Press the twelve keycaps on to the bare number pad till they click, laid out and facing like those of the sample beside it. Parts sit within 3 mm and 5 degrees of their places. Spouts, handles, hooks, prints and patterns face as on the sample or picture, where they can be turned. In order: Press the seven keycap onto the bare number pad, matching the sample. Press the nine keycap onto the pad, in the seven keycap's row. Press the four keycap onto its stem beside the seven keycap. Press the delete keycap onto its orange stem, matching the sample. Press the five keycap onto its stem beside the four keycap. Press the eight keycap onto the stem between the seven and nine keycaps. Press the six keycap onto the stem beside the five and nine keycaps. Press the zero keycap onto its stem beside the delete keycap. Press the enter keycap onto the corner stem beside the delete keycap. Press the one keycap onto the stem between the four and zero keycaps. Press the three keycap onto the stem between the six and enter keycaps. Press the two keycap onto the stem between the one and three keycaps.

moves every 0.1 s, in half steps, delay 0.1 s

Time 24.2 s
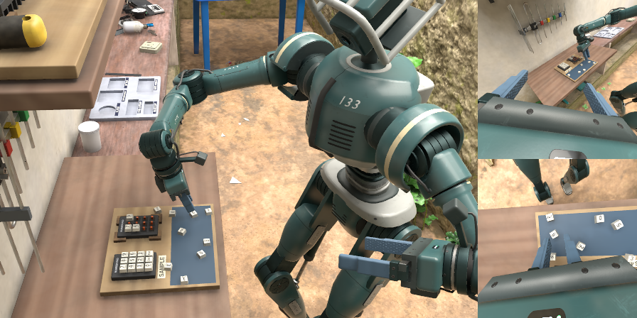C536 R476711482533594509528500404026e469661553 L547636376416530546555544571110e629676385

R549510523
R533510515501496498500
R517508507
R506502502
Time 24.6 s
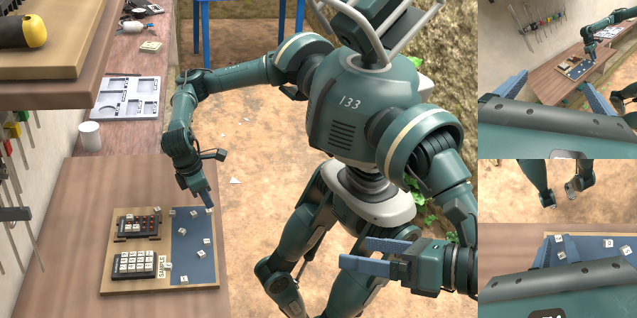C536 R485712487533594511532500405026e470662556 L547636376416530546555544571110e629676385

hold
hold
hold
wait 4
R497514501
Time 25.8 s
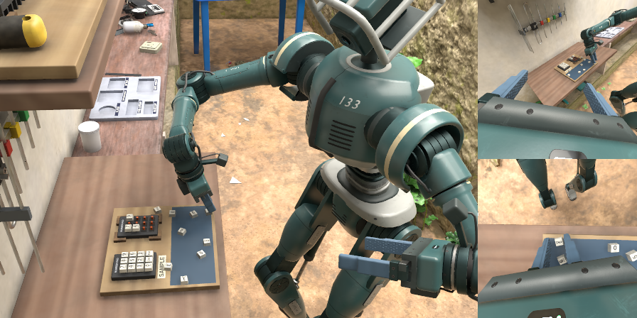C536 R485717487533594511532500405026e471665556 L547636376416530546555544571110e629676385

R500506500500498500483
hold
R500500500
hold
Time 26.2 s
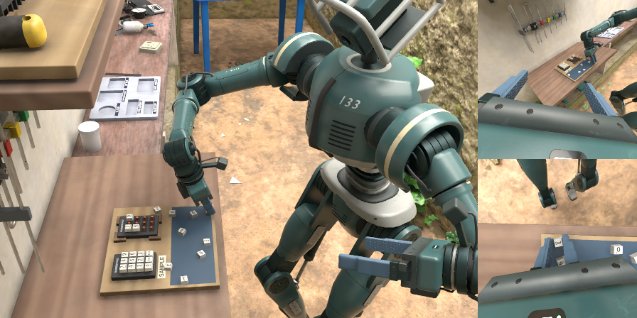C536 R485719487533594512533500406015e471665555 L547636376416530546555544571110e629676385

R500496500500502500500
R498478499500508500500
R495458497500516500500
R488458492500536500500
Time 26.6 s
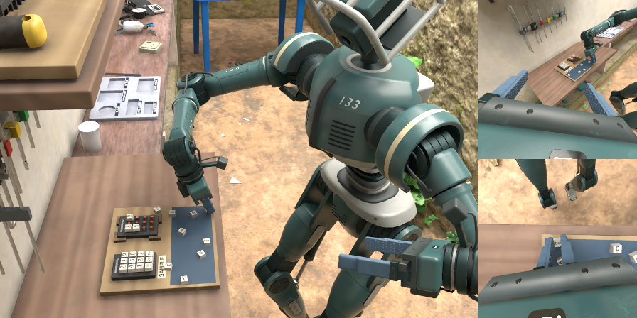C536 R485716487533594510529500404014e471663556 L547636376416530546555544571110e629676385

R481472485500556500500
R473486482500578500500
R467496478497592501500
R464500478497596501500
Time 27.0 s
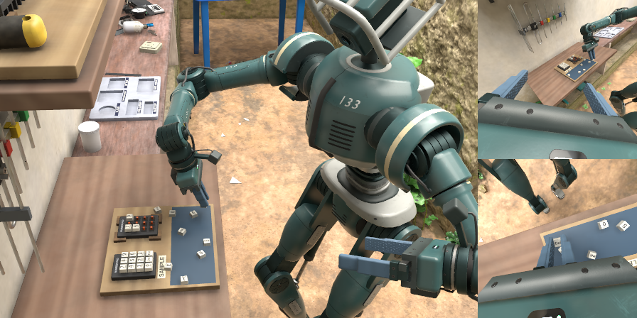C536 R481710484535594498491501400014e471662560 L547636376416530546555544571110e629676385

R462500477500598500500
R462500477500598500500
R461500479500598500500
R459500482500598500500
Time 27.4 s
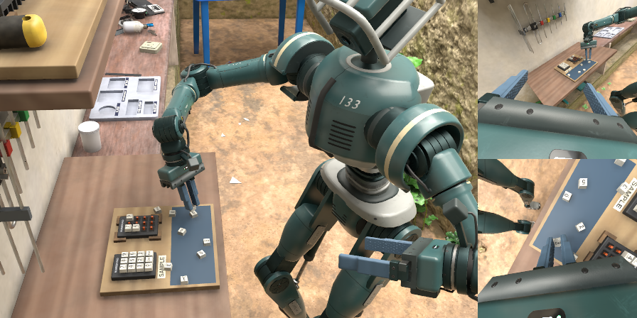C536 R473710479524594475427500431014e473663567 L547636376416530546555544571110e629676385

R459500482500598500500
R459500482500598500500
R459500485500598500500
R458500487500598500500
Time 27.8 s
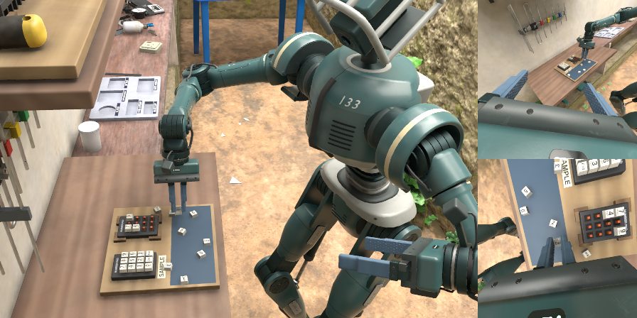C536 R464710475501594466400500497014e474664568 L547636376416530546555544571110e629676385

R458500487500600500500
R459500490500600500500
R461500491500600500500
R461502491500598500500
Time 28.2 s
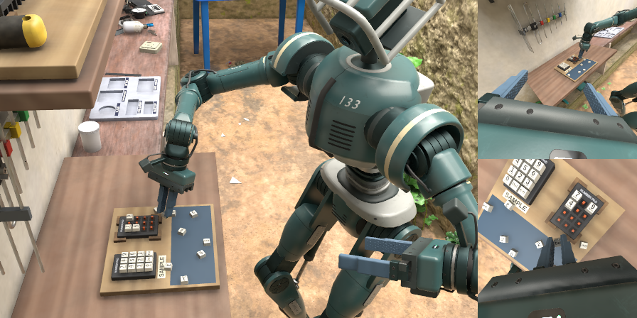C536 R456710473478594474423500564014e473667561 L547636376416530546555544571110e629676385

R462502492500594500500
R472502496500576500500
R482502498500552500500
R491502499500526500500
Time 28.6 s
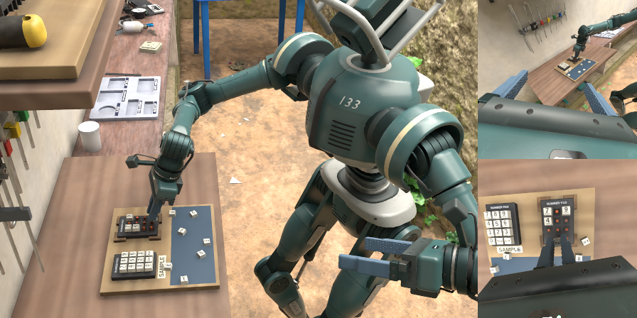C536 R448711471467594495484499599014e473670547 L547636376416530546555544571110e629676385

hold
hold
R501502498
R501508498
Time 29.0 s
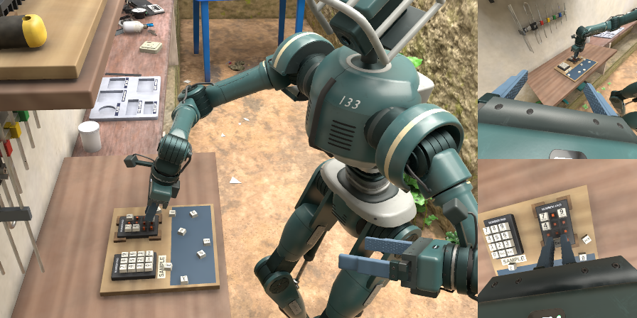C536 R447711471466594498491499600014e473670546 L547636376416530546555544571110e629676385

R500514500
R500518500
R500522500
R500522500
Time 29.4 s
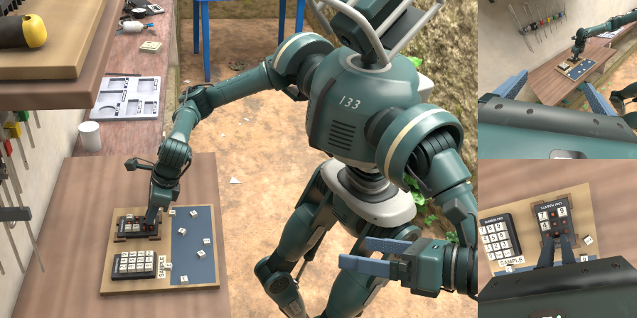C536 R447714471466594498491499600015e473671546 L547636376416530546555544571110e629676385

R500526500
R500534500
R500536500
hold
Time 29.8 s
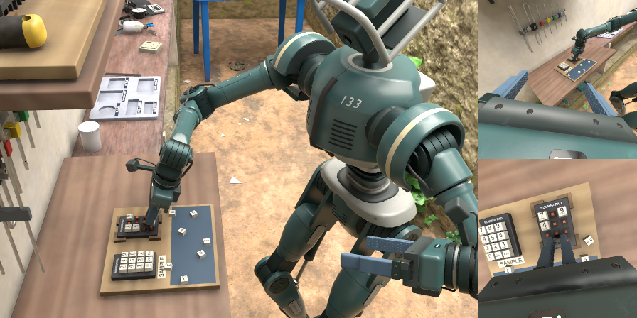C536 R447714471465594497491500600015e473671547 L547636377416530546555544571110e629676386

hold
hold
R502514501
R502500501
R500502500
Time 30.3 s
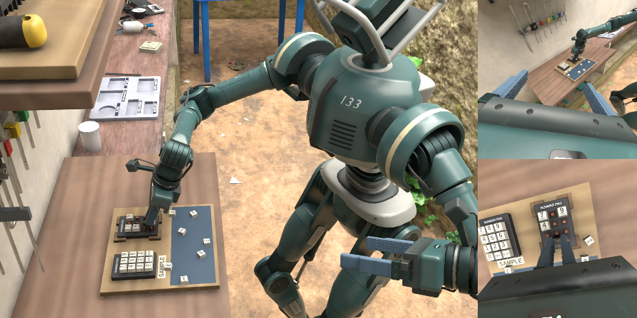C536 R447715471466594497491499600015e473672546 L547636376416530546555544571110e629676386

R499510502500498500500
R500522500
R499528502
R499530502
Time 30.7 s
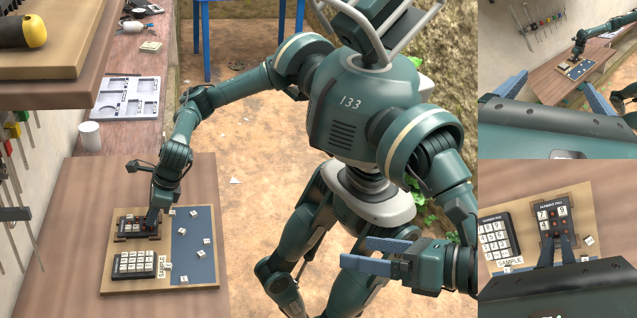C536 R447715471465594497490500599015e473672547 L547636376416530546555544571110e629676386

hold
hold
R499512502
R499498502501500498510
R499494502501500498505
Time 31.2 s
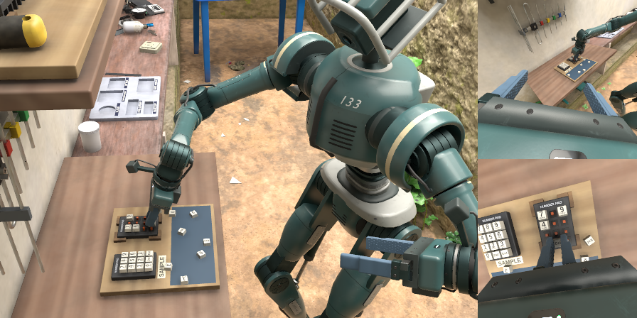C536 R447715471466594497490500599015e473672547 L547637376416530546555544571110e629676386

hold
hold
R501496498500500500506
R504482498
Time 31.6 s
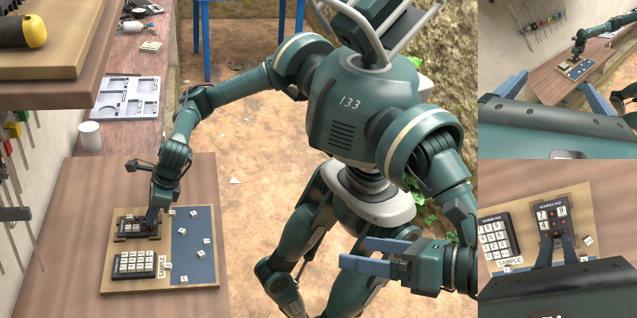C536 R447715471466594497490499599020e473671547 L547636376416530546555544571110e629676385

R510470492499496502500
R530476477498486506500
R555490460498474511500
R575500444497464515500
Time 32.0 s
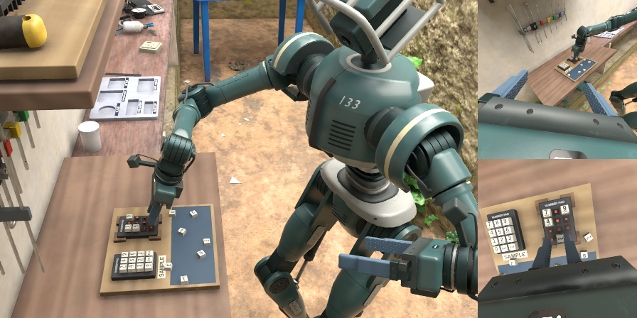C536 R450710469465593495485500599026e473670546 L547636376416530546555544571110e629676385

R589502434494460516500
R596504432494458516500
R595508433493458514500
R574510446493466510500
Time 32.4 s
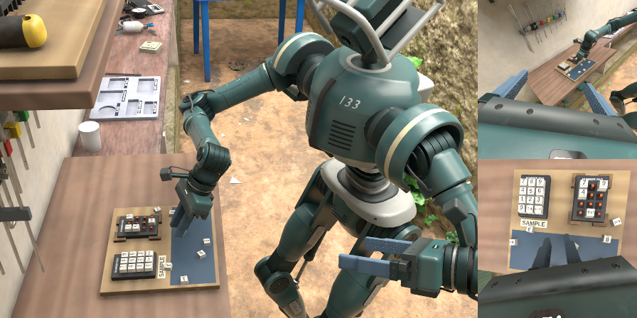C536 R471710453457588479454499589026e475673536 L547636376416530546555544571110e629676385

R549510466496478507500
R525506483498488503500
hold
hold
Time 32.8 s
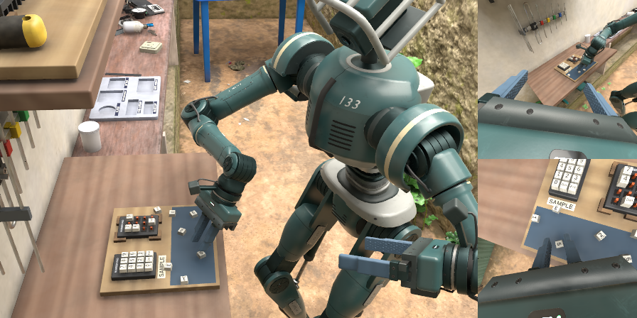C536 R480712447457585470442500582026e476675533 L547636376416530546555544571110e629676385

hold
R498516499
R500530500
R500532500
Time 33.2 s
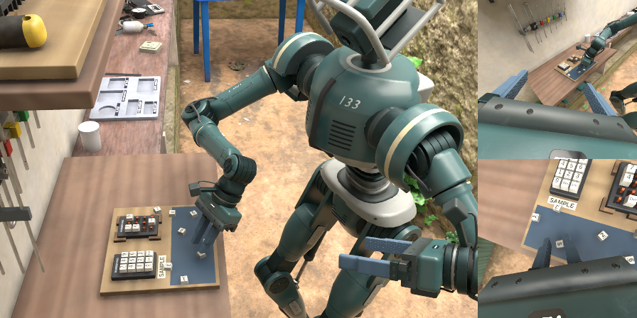C536 R480715447457585470442500581026e477676534 L547636376416530546555544571110e629676385

R500524500
R500514500
R500506500499500502484
hold
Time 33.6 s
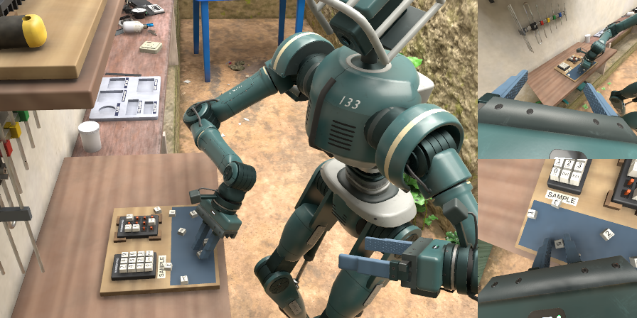C536 R480718447457585470442500581025e478677534 L547636376416530546555544571110e629676385

hold
hold
R499496502
R496476502500496500500
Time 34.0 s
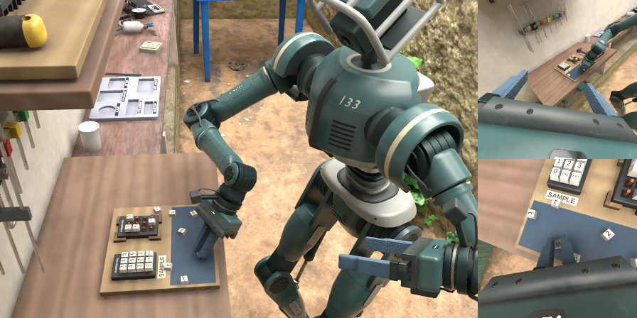C536 R480718447457585469442500581015e478677534 L547636376416530546555544571110e629676385

R489458505500490500494
R468460515500478500504
R446474527501464498500
R427486538501448498500
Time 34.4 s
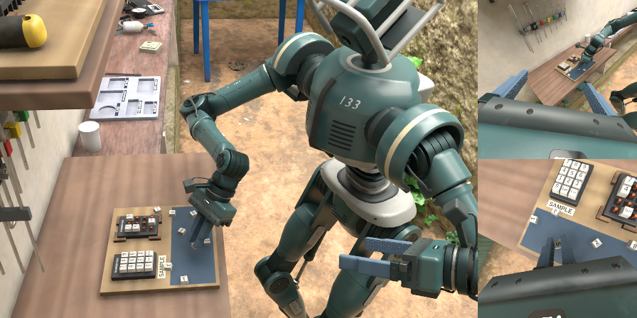C536 R475711449461585465433499574015e475674538 L547636376416530546555544571110e629676385

R416494543498438499500
R412500545498436499500
R414500546500436500500
R415500544500436500500e497462548
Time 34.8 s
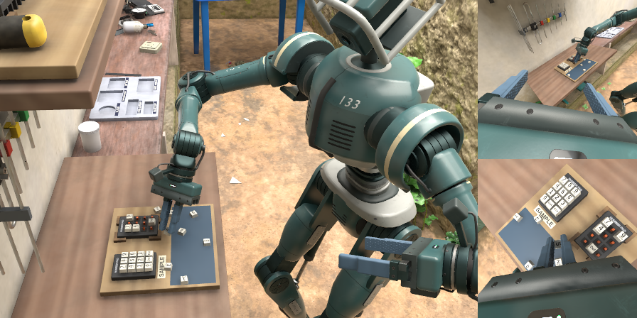C536 R458710459481585451407500538015e472665559 L547636376416530546555544571110e629676386

R418500544500438500500
R431500536499448502500
R452502526499462502500
R476504515500478500500
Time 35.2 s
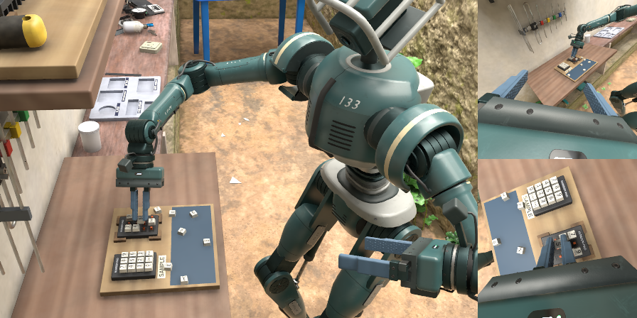C536 R441710467502585447400501498015e471660565 L547636376416530546555544571110e629676385

hold
R500500500
hold
hold
R500504500500498500500
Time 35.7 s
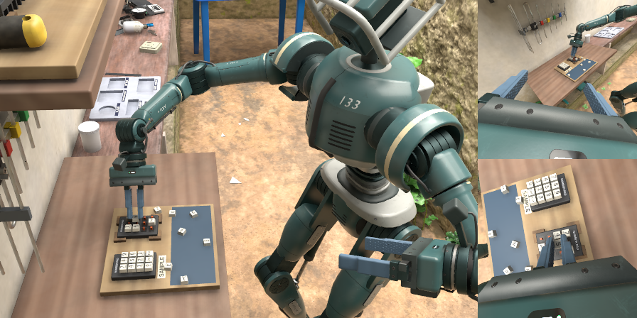C536 R439711468505585448400501492015e471660564 L547636376416530546555544571110e629676385

R501506498
R501512498500498500500
R500518500
R499522502
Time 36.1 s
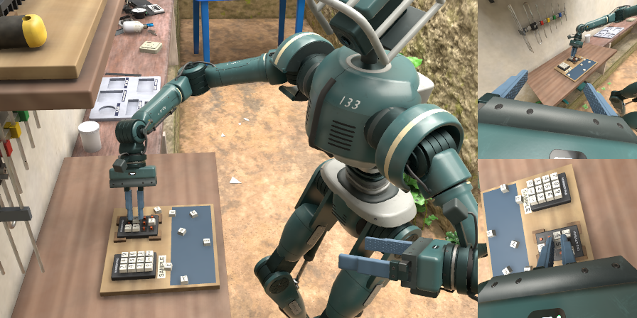C536 R439713468506585448400501490015e471661564 L547636376416530546555544571110e629676385

R500522500
R500524500
R500528500502500501500
R500532500
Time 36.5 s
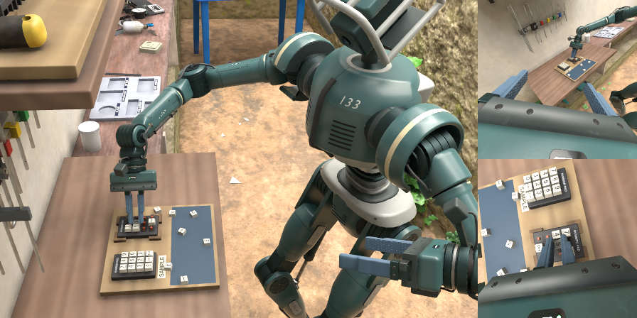C536 R439715468505585447400500490015e471662564 L547636376416530546555544571110e629676385

hold
hold
R500530500
hold
R500516500
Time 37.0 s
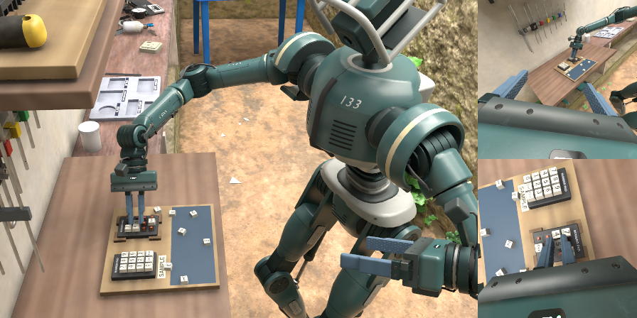C536 R439715468505584446400500490015e472662564 L547636377416530546555544571110e629676386

R500500500503500499510
R500492500503500499505
hold
hold
